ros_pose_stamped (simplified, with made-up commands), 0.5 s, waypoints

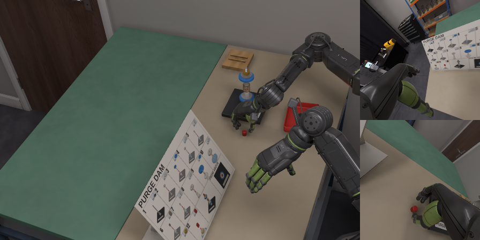R 450 -419 43, 0 0 -100, 70 -71 0, 38, tips 15 20 124, 24 73 126, 7 73 125, -10 40 66, -21 39 60. L 525 75 364, 0 0 -100, -100 0 0, 96, tips 15 12 123, 21 -106 124, 4 -106 125, -13 -107 122, -28 -104 102. Base. Camera 838 887 1459, -8 -71 -70, -97 21 -10
right_pose: {position: {x: 0.4502, y: -0.4187, z: 0.0432}, orientation: {x: -0.925, y: -0.381, z: 0.000, w: 0.002}}
right_gripper: {position: 0.0379}
right_thumb: {thumb_x: 0.0152, thumb_y: 0.0203, thumb_z: 0.1243}
right_index: {index_x: 0.0241, index_y: 0.0732, index_z: 0.1258}
right_middle: {middle_x: 0.0065, middle_y: 0.0732, middle_z: 0.1251}
right_ring: {ring_x: -0.0097, ring_y: 0.0399, ring_z: 0.0662}
right_little: {little_x: -0.0214, little_y: 0.0388, little_z: 0.0600}
left_pose: {position: {x: 0.5255, y: 0.0749, z: 0.3643}, orientation: {x: -0.707, y: 0.707, z: 0.001, w: 0.000}}
left_gripper: {position: 0.0960}
left_thumb: {thumb_x: 0.0150, thumb_y: 0.0120, thumb_z: 0.1231}
left_index: {index_x: 0.0211, index_y: -0.1056, index_z: 0.1242}
left_middle: {middle_x: 0.0039, middle_y: -0.1062, middle_z: 0.1253}
left_ring: {ring_x: -0.0126, ring_y: -0.1069, ring_z: 0.1215}
left_little: {little_x: -0.0282, little_y: -0.1044, little_z: 0.1022}
base: {forward: 0.0000, left: 0.0000, turn_left: 0.000}

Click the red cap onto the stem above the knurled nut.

right_pose: {position: {x: 0.4497, y: -0.4207, z: 0.0292}, orientation: {x: -0.923, y: -0.385, z: 0.000, w: 0.002}}
right_gripper: {position: 0.0267}
right_thumb: {thumb_x: 0.0152, thumb_y: 0.0254, thumb_z: 0.1243}
right_index: {index_x: 0.0241, index_y: 0.0662, index_z: 0.1248}
right_middle: {middle_x: 0.0065, middle_y: 0.0682, middle_z: 0.1251}
right_ring: {ring_x: -0.0097, ring_y: 0.0399, ring_z: 0.0661}
right_little: {little_x: -0.0212, little_y: 0.0387, little_z: 0.0601}
left_pose: {position: {x: 0.5254, y: 0.0754, z: 0.3641}, orientation: {x: -0.707, y: 0.707, z: 0.001, w: 0.000}}
